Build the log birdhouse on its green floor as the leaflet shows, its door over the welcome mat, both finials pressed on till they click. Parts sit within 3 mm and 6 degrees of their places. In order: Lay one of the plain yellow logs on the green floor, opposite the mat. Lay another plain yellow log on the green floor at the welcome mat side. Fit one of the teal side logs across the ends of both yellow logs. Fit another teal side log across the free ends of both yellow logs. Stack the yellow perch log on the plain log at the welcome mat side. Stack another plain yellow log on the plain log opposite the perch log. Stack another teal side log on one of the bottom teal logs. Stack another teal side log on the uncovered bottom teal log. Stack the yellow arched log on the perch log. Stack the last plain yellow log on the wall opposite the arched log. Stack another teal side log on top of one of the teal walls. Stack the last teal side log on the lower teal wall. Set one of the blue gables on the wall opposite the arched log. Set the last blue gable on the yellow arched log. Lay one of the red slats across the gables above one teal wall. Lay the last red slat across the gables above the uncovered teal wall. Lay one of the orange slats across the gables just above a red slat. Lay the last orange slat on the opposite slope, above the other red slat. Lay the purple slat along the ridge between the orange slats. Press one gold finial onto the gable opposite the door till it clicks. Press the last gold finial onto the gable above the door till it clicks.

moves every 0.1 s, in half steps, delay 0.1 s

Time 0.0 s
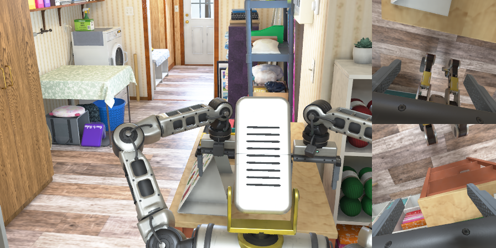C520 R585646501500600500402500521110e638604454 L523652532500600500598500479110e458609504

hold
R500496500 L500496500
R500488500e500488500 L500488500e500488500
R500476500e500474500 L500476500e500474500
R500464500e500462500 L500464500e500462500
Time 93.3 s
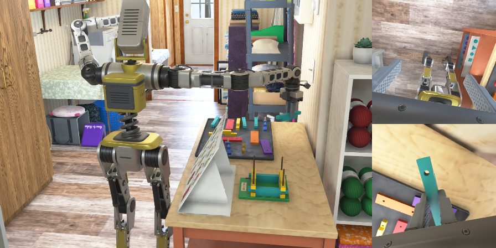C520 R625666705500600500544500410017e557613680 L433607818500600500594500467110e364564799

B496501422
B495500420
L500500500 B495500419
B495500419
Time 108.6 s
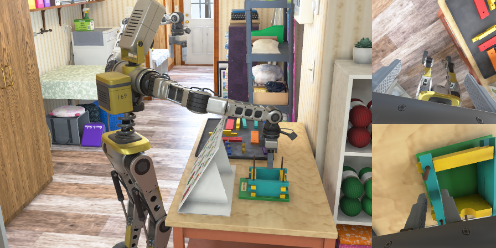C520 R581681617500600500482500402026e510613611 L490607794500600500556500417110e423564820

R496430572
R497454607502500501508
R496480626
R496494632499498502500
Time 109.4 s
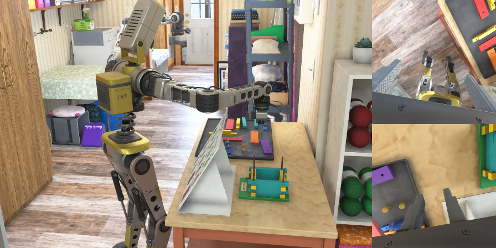C520 R578671665500600499482499402034e522616620 L490607794500600500556500417110e423564820

R476516628e549508550
R472520627
R470524626
R467528623500498500500
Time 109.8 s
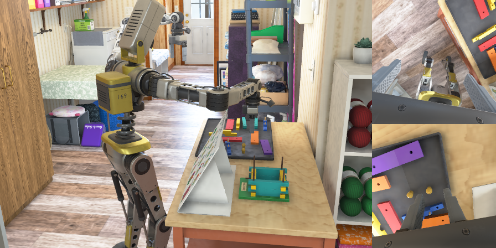C520 R572675692500600500483500401034e532618632 L490607794500600500556500417110e423564820

R465528622
R463526623
R461526622e536516592
R461524622e530512596
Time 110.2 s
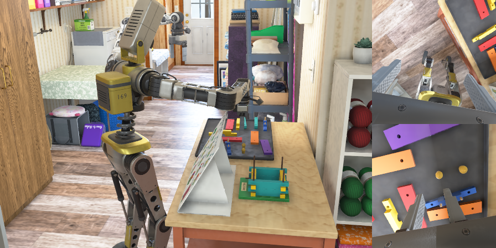C520 R564681718500600499484499401034e541623650 L490607794500600500556500417110e423564820

R459522622503498499500
R456520618
R460516603
R469512582
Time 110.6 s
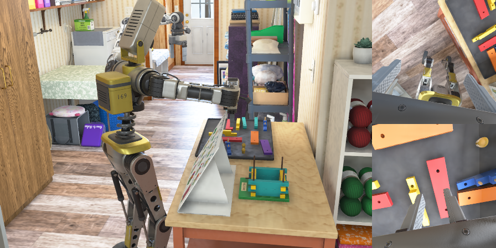C520 R555685743500600500485500401034e544626672 L490607794500600500556500417110e423564820

R477508556500500500500
R486504535
R493500517
hold
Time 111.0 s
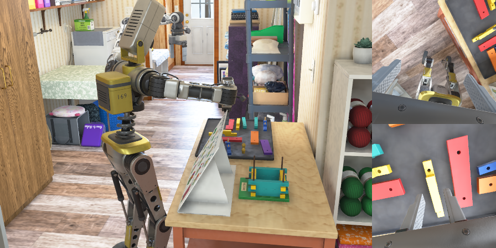C520 R552686751500600500485500401034e544627680 L490607794500600500556500417110e423564820

hold
hold
R490532503
R481562505
R483564504
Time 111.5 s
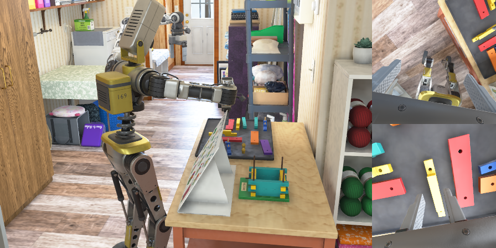C520 R550690752500600500485500401034e543630681 L490607794500600500556500417110e423564820

R496544500
R501528498
R500516500
R500506500
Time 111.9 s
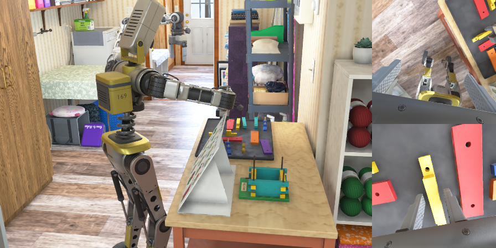C520 R549699752500600500485500401034e542633681 L490607794500600500556500417110e423564820

R500502500
R500500500500500500466
hold
hold
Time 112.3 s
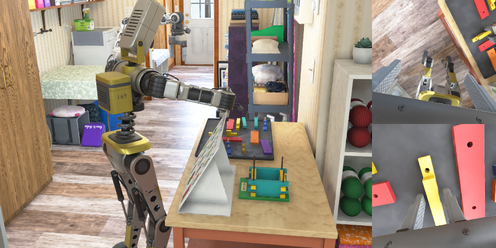C520 R549700752500600500485500401017e542633681 L490607794500600500556500417110e423564820

hold
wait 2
R500476500500496500500
R502450496500492500500
R510426480500484500500
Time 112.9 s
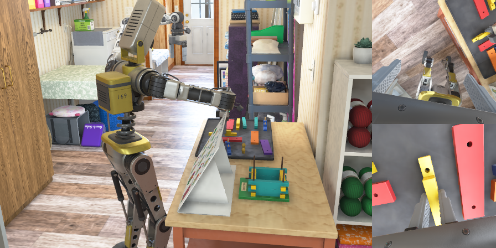C520 R549696752500600500487500401017e543631680 L490607794500600500556500417110e423564820

R517420457500476500500
R532430427500470500500
R543452401499466502500
R548470388499466502500
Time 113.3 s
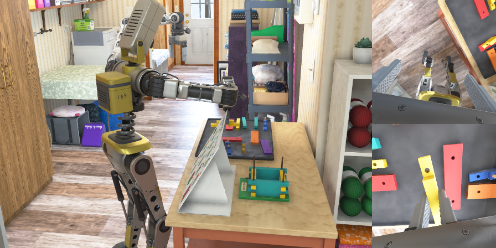C520 R554681740500600500505500400017e544624666 L490607794500600500556500417110e423564820

R550480384500466500500
R548482383498466499500
R546480383498466499500
R544476382500464500500
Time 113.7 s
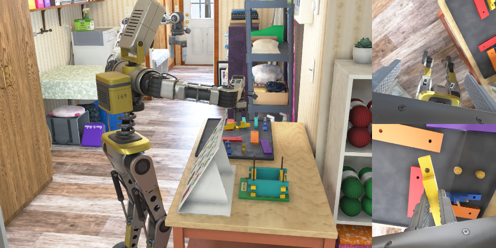C520 R565676716500600500530500405017e539620645 L490607794500600500556500417110e423564820

R540474380500464500500
R534474380498466499500
R530474378498466499500
R527476377499464502500
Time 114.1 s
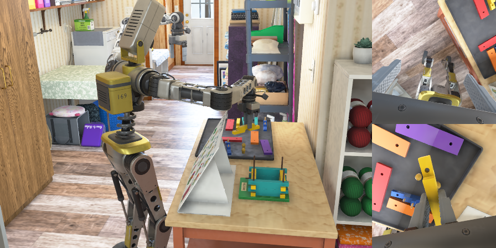C520 R573671690500600500553500415017e530617629 L490607794500600500556500417110e423564820

R523478375499464502500
R517482375500466500500
R511486373500466500500
R505492372500464500500
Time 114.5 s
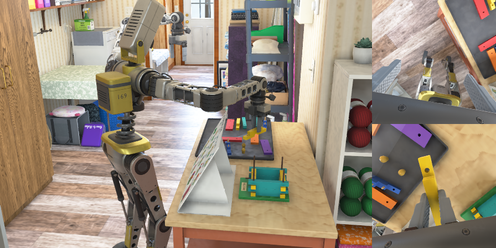C520 R577667663500600500573500432017e519614617 L490607794500600500556500417110e423564820

R496496373498464499500
R487498374498464499500e443492459
R478498374500464500500e442494463
R468500377500466500500e438494466
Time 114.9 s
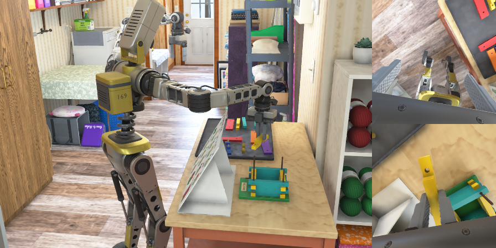C520 R576666636500600500588500453017e507612609 L490607794500600500556500417110e423564820

R460500382500466500500e437494470
R458500403500470500500e441494476
R462500424498476499500e451494482
R469500449497484501500e466500488
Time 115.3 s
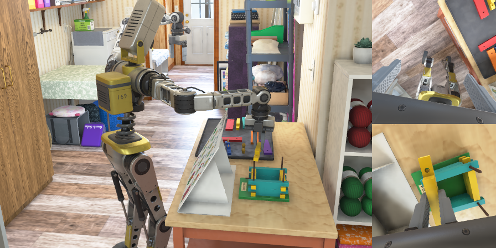C520 R567666613500600501597500474017e495611603 L490607794500600500556500417110e423564820

R479500468499490502500e479500494
R491500485500494500500
hold
hold
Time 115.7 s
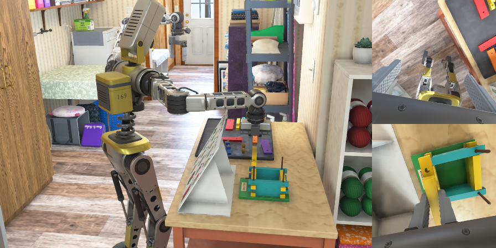C520 R564666607500600500598500481017e491611602 L490607794500600500556500417110e423564820

hold
hold
R500510500
R500520500
R500524500
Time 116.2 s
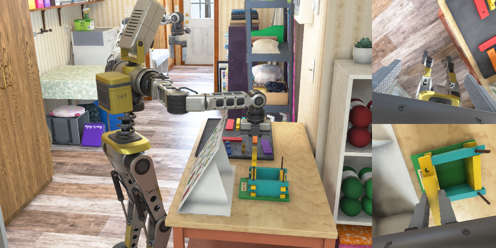C520 R564667607500600500598500481017e492611602 L490607794500600500556500417110e423564820

R499526502
R499538502
R500548500
R498550499
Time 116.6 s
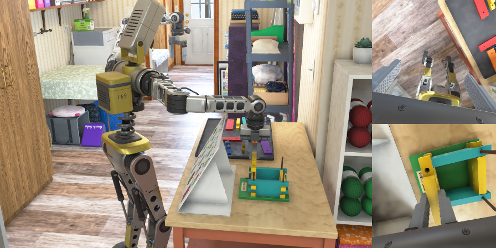C520 R564674607500600500598500481017e492611603 L490607794500600500556500417110e423564820

R498544499
R500530500
R500516500
R500506500
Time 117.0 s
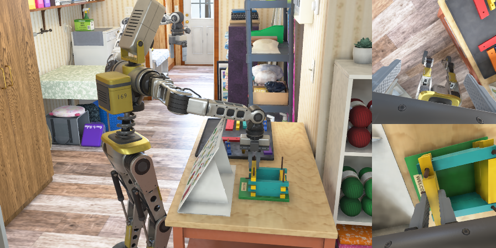C520 R564682607500600500598500481017e493611603 L490607794500600500556500417110e423564820

hold
hold
R500500500500500500510
R500500500500500500509
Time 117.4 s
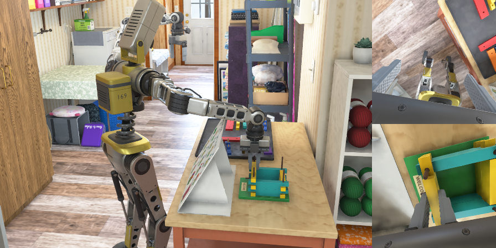C520 R564683607500600500598500481017e493611603 L490607794500600500556500417110e423564820

hold
hold
R500488500
R500466500e494504498
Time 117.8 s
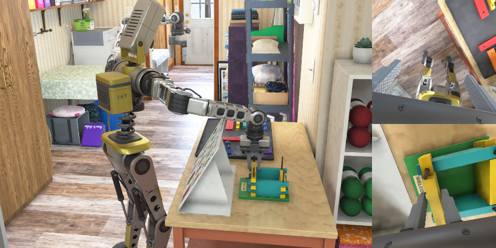C520 R564682607500600500598500481026e493611603 L490607794500600500556500417110e423564820

R505448513e498504499
R515438537500504500500e507500503
R527448567500508500500e529502509
R538470593499512502500
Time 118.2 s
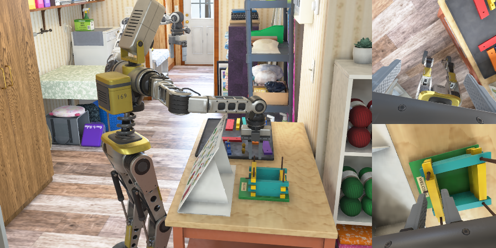C520 R567670614501600500598499478026e495611604 L490607794500600500556500417110e423564820

R546490610499512502500
R548498615500512500500
R546502616500510500500
R544502615500510500500
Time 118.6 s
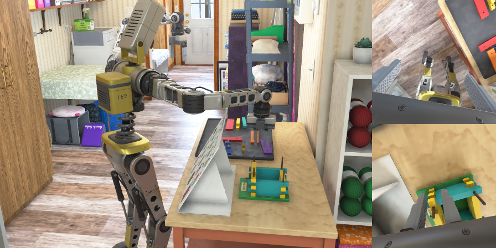C520 R576669638500600499595500470026e510613611 L490607794500600500556500417110e423564820

R537508617500512500500
R531514619503512499500
R528520617503512499500
R523526618500512500500e562508564
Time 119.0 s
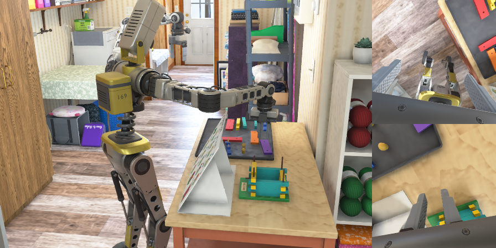C520 R583672663500600500592500462026e524616622 L490607794500600500556500417110e423564820

R519530618500510500500
R516530619501510498500
R511532617500512500500
R507530620500512500500
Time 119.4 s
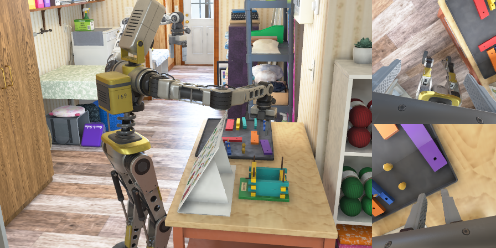C520 R587678689499600500589500454026e536619638 L490607794500600500556500417110e423564820

R503528620501512498500
R498526620501512498500
R498518610501510498500
R496512594500508500500
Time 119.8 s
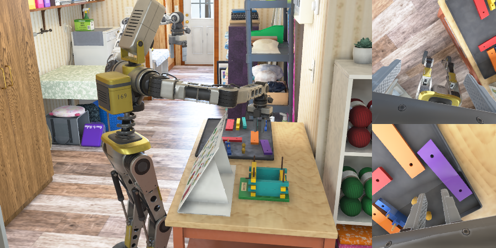C520 R587684714500600500585500447026e543622657 L490607794500600500556500417110e423564820

R495506569500506500500
R496502546501504498500
R498500525
R500500511
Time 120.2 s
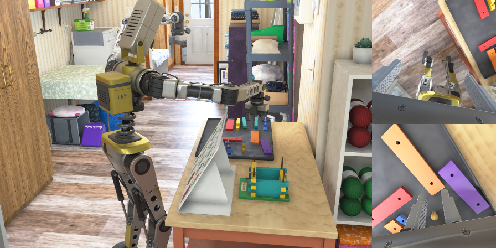C520 R586685725500600500583500444026e544623667 L490607794500600500556500417110e423564820

hold
hold
hold
B500500504
B502500515
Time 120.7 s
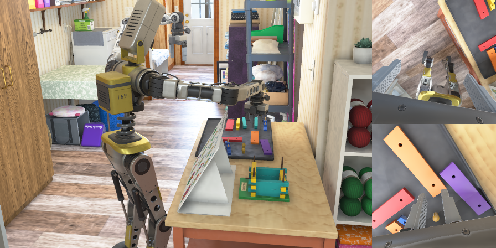C520 R586685726500600500583500444026e544623667 L490607794500600500556500417110e423564820

B504500531
R498500504 B506500547
L498500504 B507500559
R498498504 B509501567
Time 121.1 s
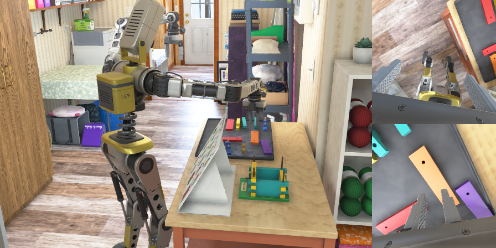C520 R585685747500600500589500455026e551623684 L481607802500600500566500425110e411564819

L497500501 B509501571
B509501570
B508500564
R501500498 B507500554
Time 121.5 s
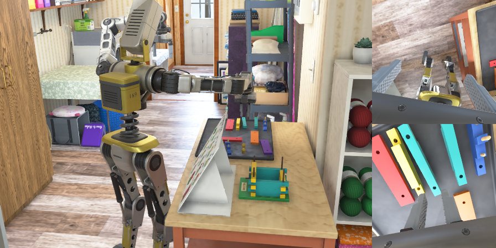C520 R577684781500600500597500475026e557623712 L464607814500600500580500440110e393564816

B505500542
L503500499 B503500527
R502500496
L503500497
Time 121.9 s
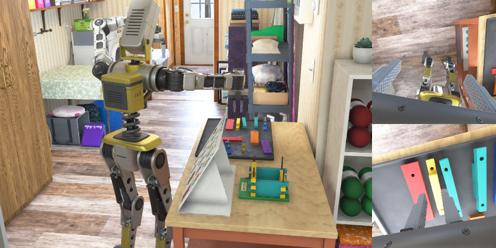C520 R572685794501600500599499483026e558623724 L456607817500600500585500447110e385564813

hold
R500500500
hold
hold
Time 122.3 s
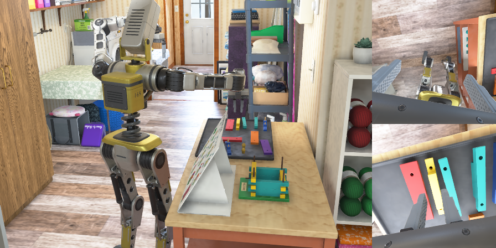C520 R573685794500600500599500483026e558623723 L457607817500600500585500447110e386564813

hold
R497538486
R496570472
R496560477499500502500
R499530491
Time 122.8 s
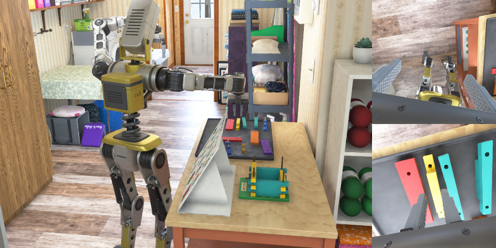C520 R572694790500600500599500483026e559627720 L457607817500600500585500447110e386564813

R500520500
R500522500
R500518500
R500512500
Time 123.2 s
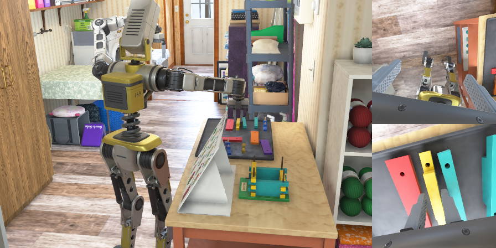C520 R572698790500600500599500483026e558629721 L457607817500600500585500447110e386564813

R500506500
hold
R500502500
R500500500500500500474
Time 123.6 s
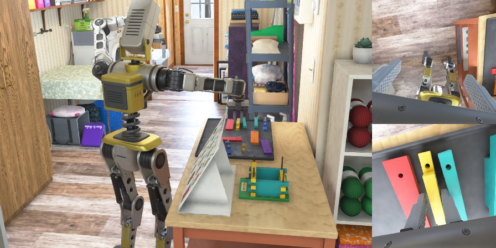C520 R572699790500600500599500483026e558629721 L457607817500600500585500447110e386564813

R500500500
hold
hold
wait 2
R500474500
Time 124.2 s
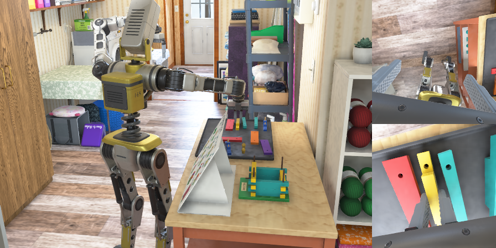C520 R572700790500600500599500483017e558629721 L457607817500600500585500447110e386564813

R502448496
R502424479
R503418456
R507434419
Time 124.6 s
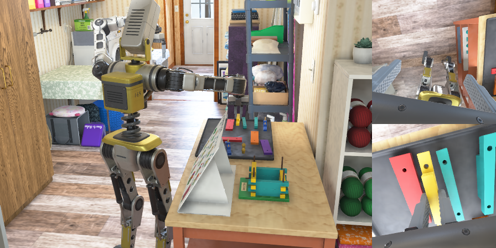C520 R573688787500600500599500483017e561623714 L457607817500600500585500447110e386564813

R510460385
R513480367
R513488363
R510488364
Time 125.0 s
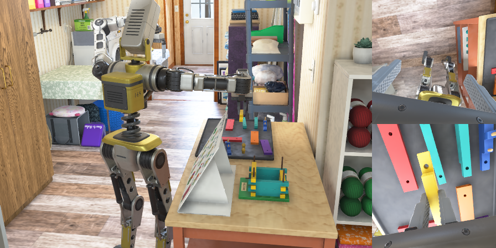C520 R575680763500600501598500483017e562619688 L457607817500600500585500447110e386564813

R512484365
R512482365
R512482365
R511480366500502500500
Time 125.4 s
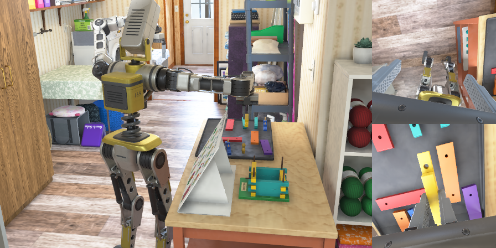C520 R578676734500600500599500483017e553614663 L457607817500600500585500447110e386564813

R511480366e433476406
R511480366e428482417
R513480367e426486427
R513480367e426486437
